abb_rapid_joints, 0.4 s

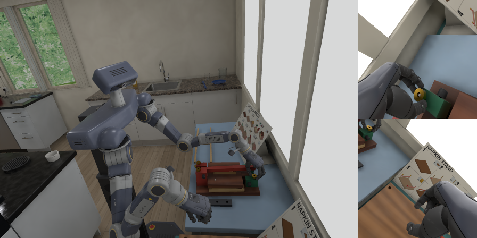R joints 73 45 -41 115 55 -105 -6, 414 -359 242, 0 0 -100, 99 17 0, 18, tips 15 24 125, 16 69 125, 7 44 74, -10 40 66, -22 39 59. L joints -12 53 -1 48 14 -66 -22, 676 23 97, 0 -1 -100, -84 55 0, 21, tips 16 -30 124, 25 -67 126, 6 -65 124, -9 -40 61, -21 -40 55. Torso joints 658. Base. Camera 487 -846 887, -18 88 -43, 98 13 -13
T_ROB_R: MoveAbsJ [73.1,45.3,-40.9,115.3,54.7,-105.0,-6.3], vmax, fine, tool0;
T_ROB_R: g_MoveTo 17.8;
T_ROB_R: Set_thumb [15.0,23.6,124.8];
T_ROB_R: Set_index [15.6,69.1,125.4];
T_ROB_R: Set_middle [6.6,43.7,73.8];
T_ROB_R: Set_ring [-9.9,40.0,65.7];
T_ROB_R: Set_little [-21.6,39.1,59.0];
T_ROB_L: MoveAbsJ [-12.0,52.8,-0.7,47.6,14.5,-65.5,-22.5], vmax, fine, tool0;
T_ROB_L: g_MoveTo 20.9;
T_ROB_L: Set_thumb [15.7,-30.2,123.7];
T_ROB_L: Set_index [24.8,-67.2,126.1];
T_ROB_L: Set_middle [5.8,-65.2,124.3];
T_ROB_L: Set_ring [-9.3,-39.8,61.5];
T_ROB_L: Set_little [-21.1,-40.2,55.5];
Set_torso [658.4];
Set_base [0.0,0.0,0.0];

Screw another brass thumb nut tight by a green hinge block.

T_ROB_R: MoveAbsJ [73.1,45.2,-41.0,115.2,54.6,-104.9,-6.4], vmax, fine, tool0;
T_ROB_R: g_MoveTo 17.7;
T_ROB_R: Set_thumb [15.2,22.8,124.8];
T_ROB_R: Set_index [15.5,69.0,125.4];
T_ROB_R: Set_middle [6.5,43.9,73.9];
T_ROB_R: Set_ring [-9.9,39.9,65.7];
T_ROB_R: Set_little [-21.4,39.1,59.0];
T_ROB_L: MoveAbsJ [-21.8,53.0,-2.2,47.1,-21.0,-70.4,40.0], vmax, fine, tool0;
T_ROB_L: g_MoveTo 19.1;
T_ROB_L: Set_thumb [15.2,-28.1,124.7];
T_ROB_L: Set_index [23.8,-59.2,126.0];
T_ROB_L: Set_middle [6.8,-66.2,125.3];
T_ROB_L: Set_ring [-10.3,-39.8,66.5];
T_ROB_L: Set_little [-21.1,-39.2,59.5];
